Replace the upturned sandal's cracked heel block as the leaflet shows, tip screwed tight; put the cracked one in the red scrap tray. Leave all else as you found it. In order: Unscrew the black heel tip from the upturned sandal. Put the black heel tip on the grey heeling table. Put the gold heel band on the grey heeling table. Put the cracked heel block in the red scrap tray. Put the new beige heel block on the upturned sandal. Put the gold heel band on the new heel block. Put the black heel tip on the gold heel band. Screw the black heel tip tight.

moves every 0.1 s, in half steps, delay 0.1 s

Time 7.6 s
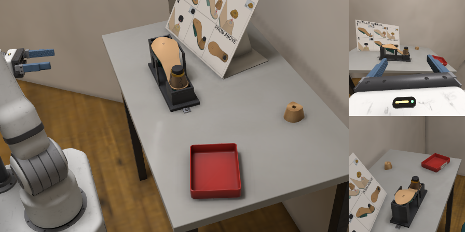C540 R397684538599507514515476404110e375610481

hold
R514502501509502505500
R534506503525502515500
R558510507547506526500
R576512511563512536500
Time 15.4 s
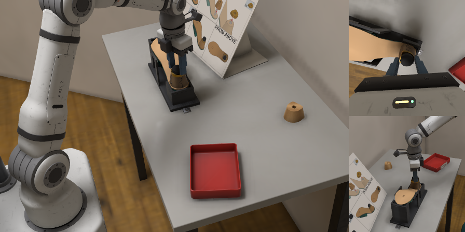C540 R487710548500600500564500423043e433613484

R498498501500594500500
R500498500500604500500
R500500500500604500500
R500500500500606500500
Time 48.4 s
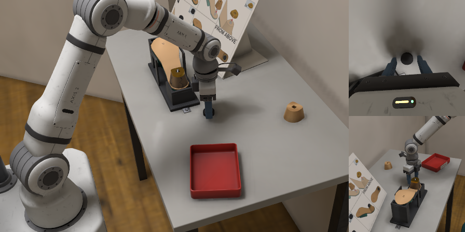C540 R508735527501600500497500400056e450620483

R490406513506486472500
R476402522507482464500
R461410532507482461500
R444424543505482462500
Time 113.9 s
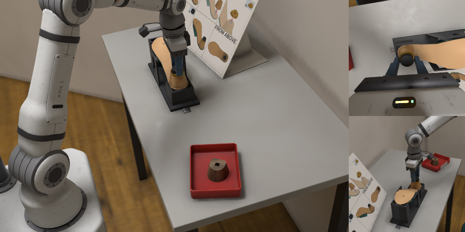C540 R487711548500600500465500594043e433612484

R500498500500388500500
R500500500500388500500
R500500500500388500500
R500500500500388500500
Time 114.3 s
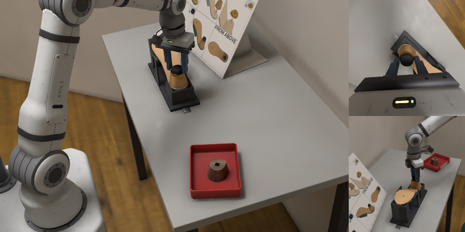C540 R487710548500600500407500537043e433612484

R500500500500388500500
R500500500500388500500
R500500500500388500500
R500500500500388500500
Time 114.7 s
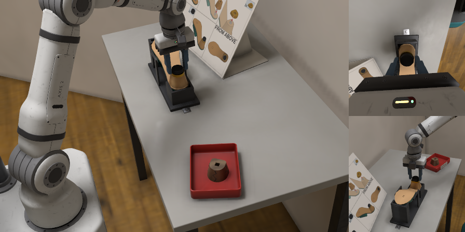C540 R487711548500600500410500456043e433613484

R500500500502388499500
R500498500502388499500
R499498498500390500500
R500500500500396500500
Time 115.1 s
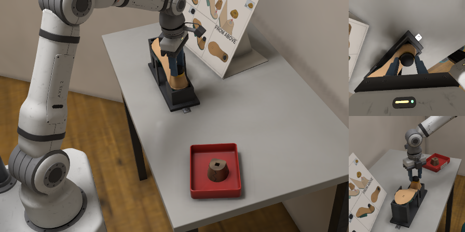C540 R487710548500600500472500404043e433612483

R500500500500434500500
R500500500500476500500
hold
hold
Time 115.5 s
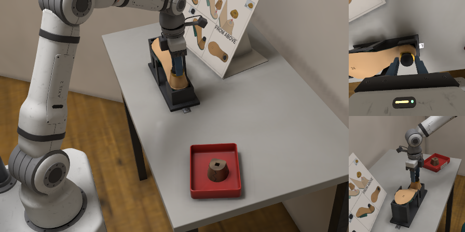C540 R487710548500600500522500402043e433612484

R500498500500500500460
R499498498500500500460
R500500500500500500460
R500500500
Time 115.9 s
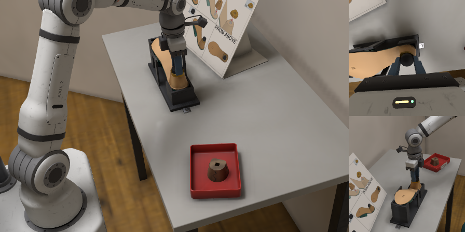C540 R487710548500600500522500402035e433612483

R500500500500508500500
R500500500500546500500
R500500500500586500500
R500500500500606500500
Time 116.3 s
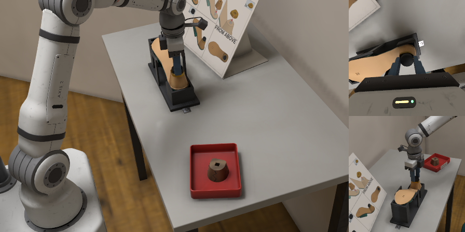C540 R487710548500600500499500400035e433612483

R500500500500610500500
R500500500500610500500
R500500500500608500500
R500500500500608500500
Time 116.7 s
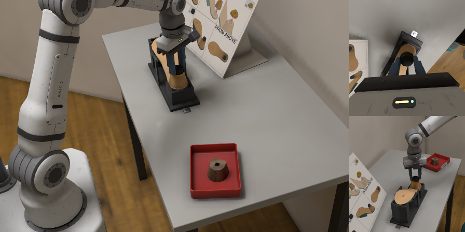C540 R487710548500600500427500432035e433612483

R500500500500610500500
R500500500500610500500
R500500500500610500500
R500500500500610500500
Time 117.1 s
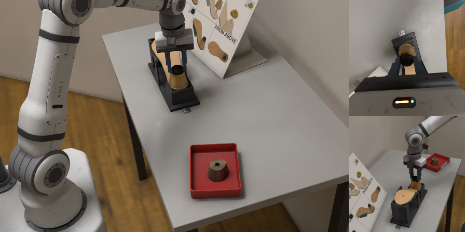C540 R487710548500600500400500507035e433612483

R500500500500608500500
R500500500500608500500
R500500500500610500500
R500500500500610500500
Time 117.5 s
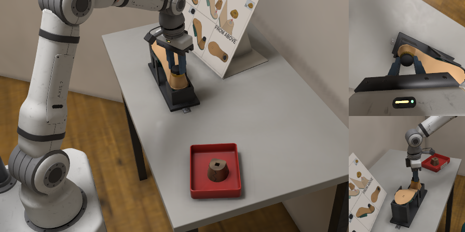C540 R487710548500600500436500577035e433612484

R500500500501610502500
R500500500501610502500
R500500500500610500500
R500500500500608500500
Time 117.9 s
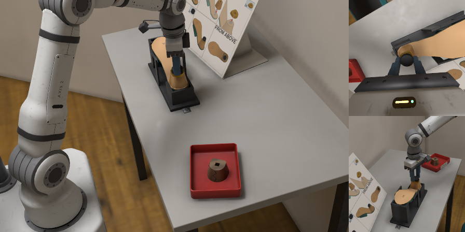C540 R487711548500600500512500599035e433612484

R500500500500608500500
R500500500500610500500
R500500500500608500500
R500500500500594500500
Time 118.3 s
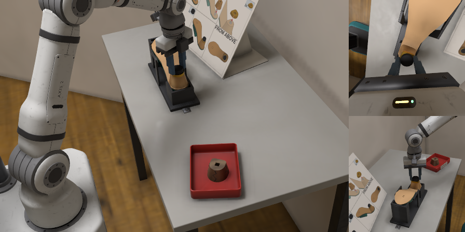C540 R487711548500600500580500560035e433612484

R500500500500578500500
R500500500500560500500
R500500500500546500500
R500500500500528500500
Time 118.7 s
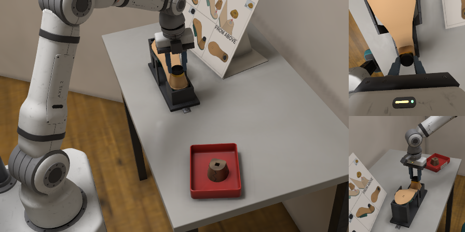C540 R487711548500600500599500512035e433612484

hold
hold
R500500500500502500535
hold
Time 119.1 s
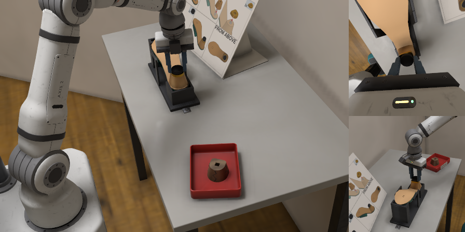C540 R487711548500600500600500504035e433612484

hold
hold
hold
hold
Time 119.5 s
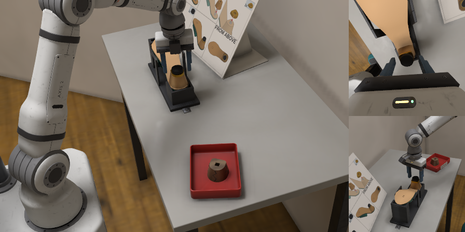C540 R487711548500600500600500503068e433612484

R500496500
R500478500503500500500
R499454498509500495500
R491434492530500486500
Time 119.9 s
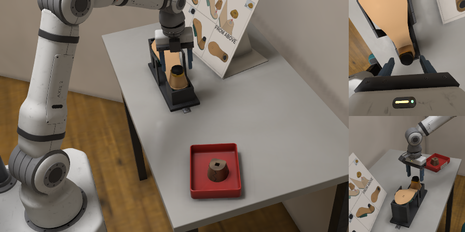C540 R487708548500600501600500503070e433612483

R480428482549500478500
R472436469555500476500
R468454464554500477500
R472476469540500483500
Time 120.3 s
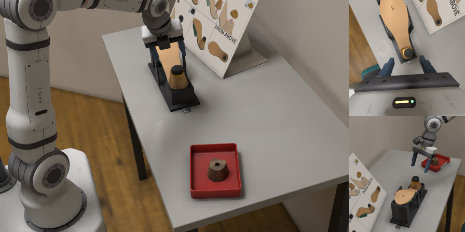C540 R482694544515592535599483501070e419603464

R479490474524502488500
R489500486512500496500
R496500495504500499500
hold
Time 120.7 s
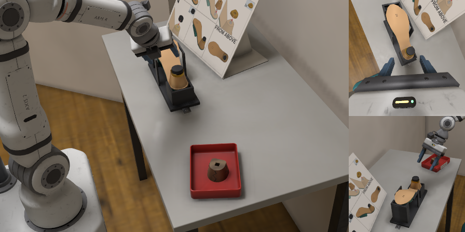C540 R478692539522584550597476497070e408600451

hold
hold
hold
hold
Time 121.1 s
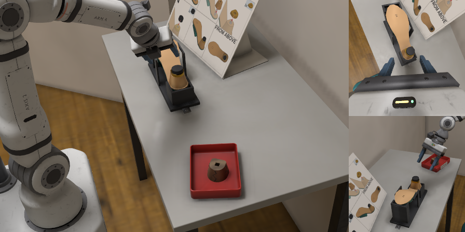C540 R478692539522584550597476497070e408600451

hold
hold
hold
hold
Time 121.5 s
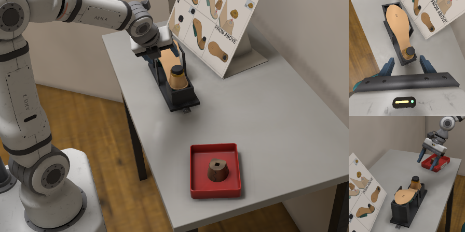C540 R478692539522584550597476497070e408600451

done
